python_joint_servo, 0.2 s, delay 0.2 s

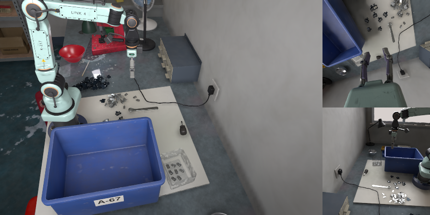R joints -8 0 2 106 1 74 7, 293 52 334, 0 0 -100, -5 100 0, 35. Camera 354 -654 858, 6 70 -71, 100 -2 7
arm.servo_j([-0.142, 0.002, 0.040, 1.847, 0.013, 1.298, 0.124])
arm.gripper.move(0.035)

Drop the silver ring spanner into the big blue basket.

arm.servo_j([-0.232, 0.225, 0.118, 1.991, 0.046, 0.928, 0.215])
